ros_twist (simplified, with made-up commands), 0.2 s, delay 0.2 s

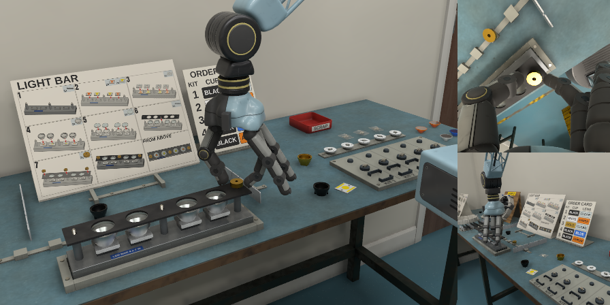R 485 400 910, 0 1 -100, -57 -82 -1, 32, tips 0 -28 175, 30 106 172, 0 26 178, -30 105 172. Base. Camera -289 663 1308, 88 -28 -39, -32 -95 -4

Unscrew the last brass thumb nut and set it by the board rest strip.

twist: {linear: {x: 0.000, y: 0.000, z: 0.000}, angular: {x: -0.03, y: 0.03, z: -1.73}}
gripper: {position: 0.036}
thumb: {thumb_x: 0.000, thumb_y: 0.000, thumb_z: 0.000}
index: {index_x: 0.000, index_y: 0.029, index_z: -0.025}
middle: {middle_x: 0.000, middle_y: 0.000, middle_z: 0.000}
ring: {ring_x: 0.000, ring_y: 0.016, ring_z: -0.016}
cmd_vel: {linear: {x: 0.000, y: 0.000}, angular: {z: 0.00}}
